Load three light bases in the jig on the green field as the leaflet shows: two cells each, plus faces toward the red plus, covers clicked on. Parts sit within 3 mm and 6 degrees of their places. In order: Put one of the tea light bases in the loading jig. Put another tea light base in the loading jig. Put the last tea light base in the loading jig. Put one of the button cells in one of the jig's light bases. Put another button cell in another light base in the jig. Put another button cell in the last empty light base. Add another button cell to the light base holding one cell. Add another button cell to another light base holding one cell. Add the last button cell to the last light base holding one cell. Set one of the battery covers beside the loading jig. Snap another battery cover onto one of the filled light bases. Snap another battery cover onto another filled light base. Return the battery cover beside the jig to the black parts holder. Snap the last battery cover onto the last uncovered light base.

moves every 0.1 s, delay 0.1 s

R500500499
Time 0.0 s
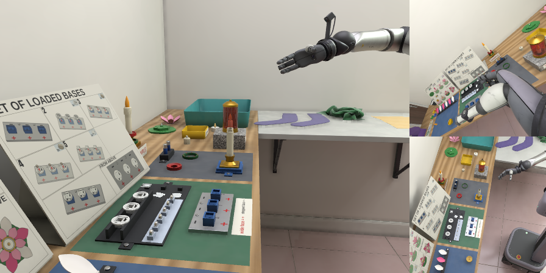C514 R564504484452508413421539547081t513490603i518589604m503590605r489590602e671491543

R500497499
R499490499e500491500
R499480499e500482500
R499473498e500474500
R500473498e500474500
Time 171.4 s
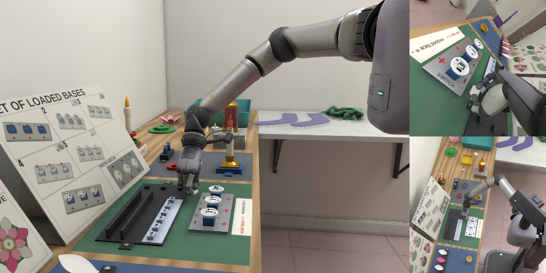C514 R492584438499600500473500404006t514526590i515553591m506537555r492535549e553495474

R495487503505476509500
R492491504507466510500
R489494505509454510500
R486496507511446508500
R484497508514440505500
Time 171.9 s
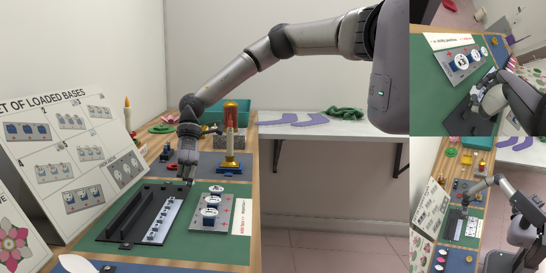C514 R489579440486599505509506401006t514526590i515553591m506537555r492535549e550493472

R483498509515438502500
R483499509515437499500
R482500509515437495500
R482500509514436492500
R481501509512437490500
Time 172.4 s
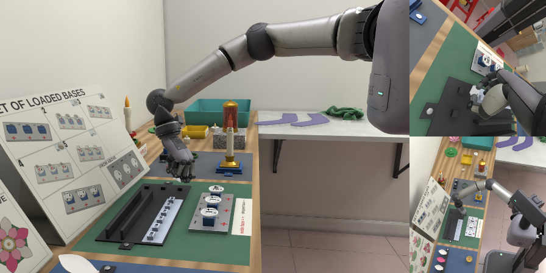C514 R482578444477597506582523448006t514526590i515553591m506537555r492535549e534494459

R482502509509440488500
R484503508506444487500
R487504507503453487500
R489506505501463487500
R492508504500476490500
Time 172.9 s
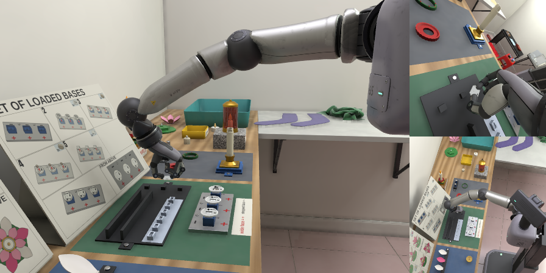C514 R475580448490599502595509531006t514526590i515553591m506537555r492535549e522499441

R495509502499485493500
R498507500
R500505499
hold
hold
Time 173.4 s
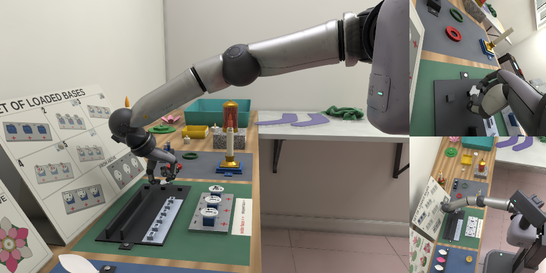C514 R473583449500600500585500552006t514526590i515553591m506537555r492535549e520507432

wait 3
R501500500
hold
R501501500
R501502499
R501503499
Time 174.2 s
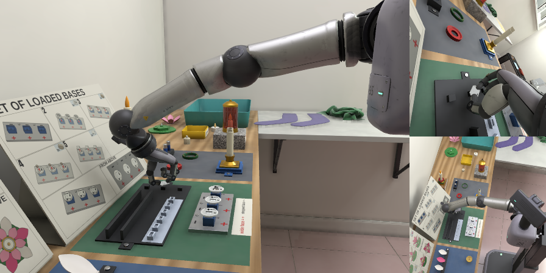C514 R473584449499600500585500552006t514526590i515553591m506537555r492535549e520507432

R501503499
R500502499500500499500
R500501500r500501499
Rt500501500i500499500r500500499
R501500499t500499500i500501500r500499500
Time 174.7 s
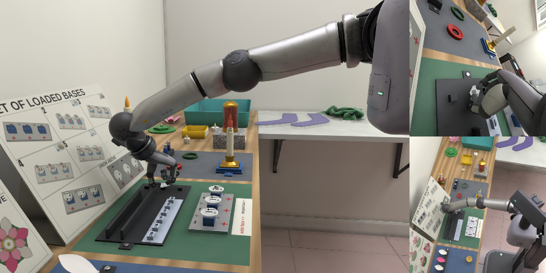C514 R473585449500600500585500552006t514526590i515553591m506537555r492535549e520510429

Rt500497501i500502500r500499501
Rt500496500i500504500r500500501
Rm500500502r500500502
Rm500499504r500500504
Rt500498500m500500505r500499505
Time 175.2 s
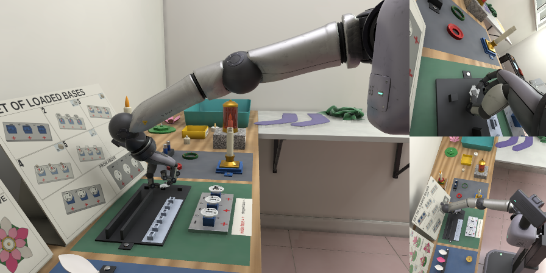C514 R473585449500600500585500552011t514523590i515556591m506537555r492535549e520510429

Rm500500505
Rr500500503
Rm500500503
Rr500500501
hold
hold
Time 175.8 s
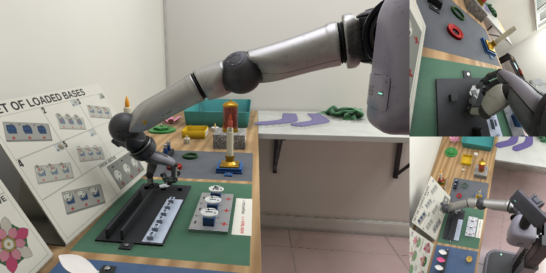C514 R473585449500600500585500552013t514521590i515557591m506537562r492534555e520510429

R501496499
R501492499
R502486500
R504482500
R506480500
R508480500
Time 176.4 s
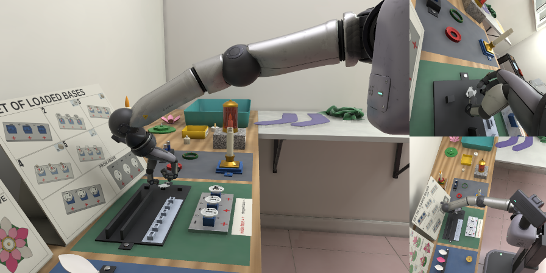C514 R473582449500600500585500552013t514521590i515557591m506537563r492534555e520506433

R508483500
R507486500
R505491500
hold
hold
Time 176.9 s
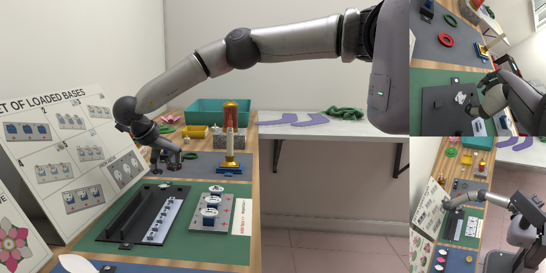C514 R476576450500600500585500552013t514521590i515557591m506537563r492534555e522497440

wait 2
Rt500498503i499504505
Rt500490511i497513512
Rt500481514i498524513
Rt500476510i499524507
Rt499479503i501518501
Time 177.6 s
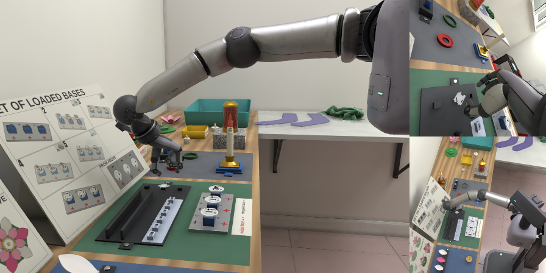C514 R476575450500600500585500552029t514512600i512571603m506537563r492534555e522497440

hold
Rt499493499
Rt499496499
Rt499507501i500496501
R501499499502498501500t500516501i500489501
R501499499503494502500t500515501i500487501
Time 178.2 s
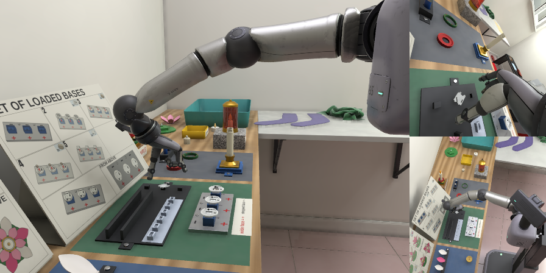C514 R476575450500600500585500552058t513491604i513588604m506537563r492534555e522497440

R501499499506488504500t500511500i500487500
R501499499509481507500t500511500i500487500
R501499499512474511500t500512500i500487500
R502499499514467514500t500502500i500498500
R503499499514462517500t500505499i500496500m500500498r500500499
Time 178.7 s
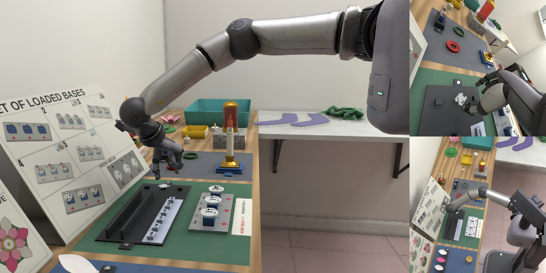C514 R476575450492599509574500568027t513512605i513567605m506537563r492534555e523491443

R504499500513459520500t500501500i500495500m499500500r500500501
R504499501510457522500t500503500i500495500r500500501e515476519
R504500501507457523500t500501500i500499500m500500501r500500501e518482523
R503500502504457524500t500506499i500495499m500500499r500500498e522490528
R502501502501457525500t500501500i500499500m501500500r500500499
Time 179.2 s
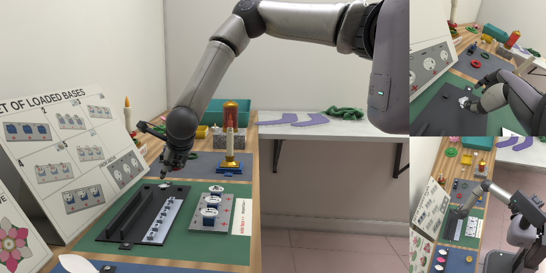C514 R475575451457590511524499597021t513516605i513562605m505536562r492534556e528480450

R502501502498457525500t500505499i500494499m500500499r500500498
R502501502495458524500t500501500i500499500m500500501r500500501
R502501502494462521500t500499500i500501500
R501501503493467517500
R501503503495475513500
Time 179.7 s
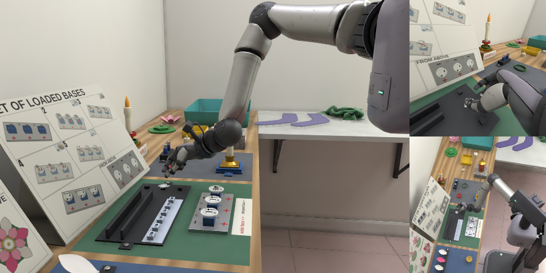C514 R475575451433569473464501593015t513520604i513558605m505536562r492534555e541482464

R500505504496482509500
R500508503498489506500
R500508501
R500507500
R500505500
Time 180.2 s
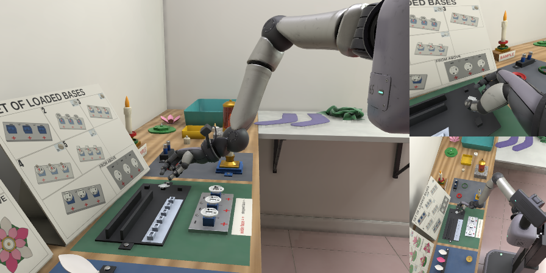C514 R475577452434558452441500581018t513518604i513560605m505536562r492534556e548489471

R499503500500500500500
hold
R500500499
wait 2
R499501498
R498502497
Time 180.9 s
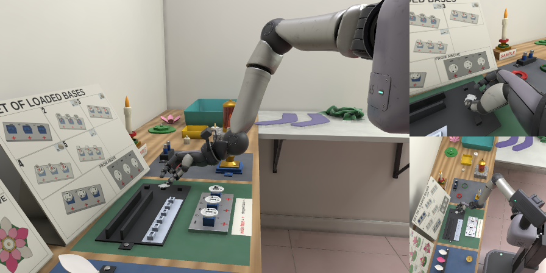C514 R475579452434558452441500580018t513518604i513560605m505536562r492534556e548490471

R496505496
R496506496
R496507496500499500500
R497506497
R498505498
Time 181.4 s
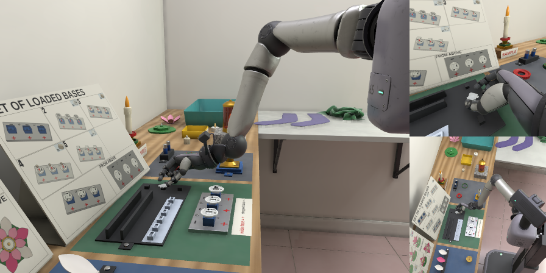C514 R473581451434558451440500580018t513518604i513560605m505536562r492534556e546492469

R499505498
R500504499
R501504499
hold
hold
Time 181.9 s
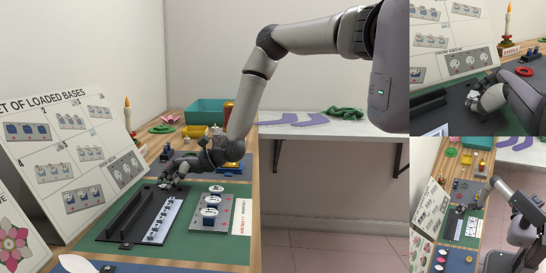C514 R473584450435558451440500580018t513518604i513560605m505536562r492534556e544494468

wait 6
R500499499
Rt500503500i500497500
Rt500504500
Rt500504500
Rt500504500i500497500
Rm500500499r500500499
Ri499499500m500501500r500500499
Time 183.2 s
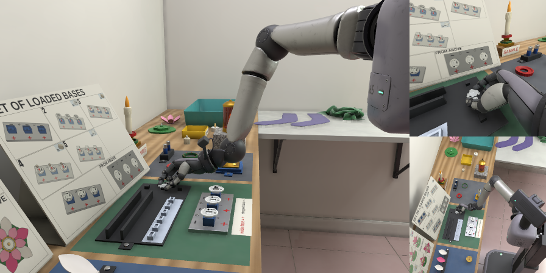C514 R473584450435558451440500580011t513523604i513557605m505536562r492534556e544494468

Rt500502500i500498500
Rt500503499i500497499m500500498r500500498
hold
Rt500503499i500497499m500500497r500500498
Rm500500497r500500498
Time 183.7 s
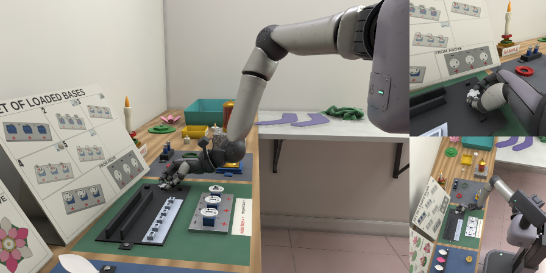C514 R473584450435558451440500580009t513524604i513555605m505537560r492534553e544494468

hold
Rr500501498
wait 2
R500497499
R500495499
R501492499
R501490499
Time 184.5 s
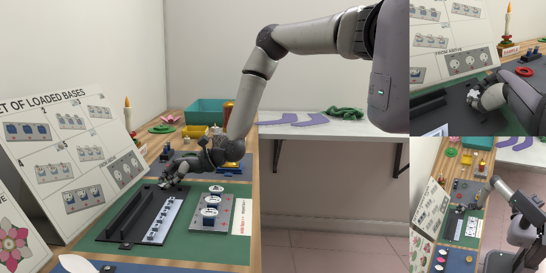C514 R473583450435558451440500580009t513524604i513555605m505537558r492535551e544494468

R501488499
R500487499500499500500
R500489499502496498500
R499491498504492495500
R499493498508486492500
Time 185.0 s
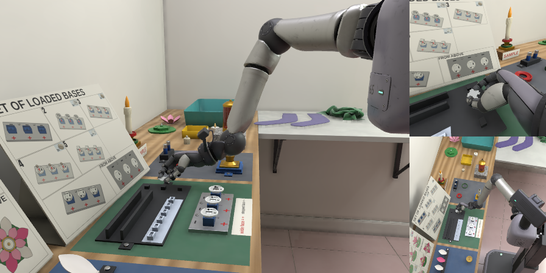C514 R473579450436559450438500579009t513524604i513555605m505537558r492535551e546490470

R498495496511480489500
R498496495516473486500
R498496494521467484500
R498496493527462484500
R498495492531458486500
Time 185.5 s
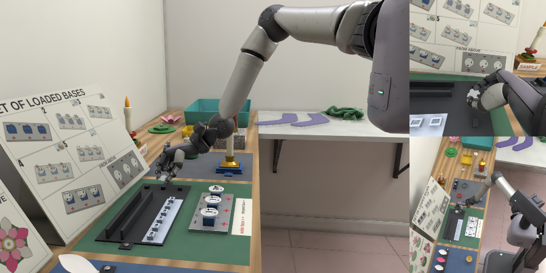C514 R473578448467578447415499552009t513524604i513555605m505537558r492535551e545482468

R498496491534456489500
R499496490536456493500
R500496490535458498500
R501497489534459502500
R502499488532460506500
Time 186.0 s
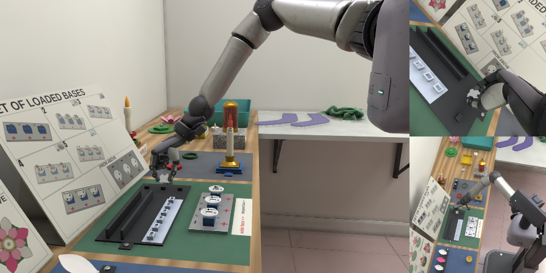C514 R474577446500599484400499491009t513524604i513555605m505537558r492535551e541476463

R503499489531460510500
R504499490530459515500
R505499491529457519500e478491460
R506499492527456523500
R507500493525457525500
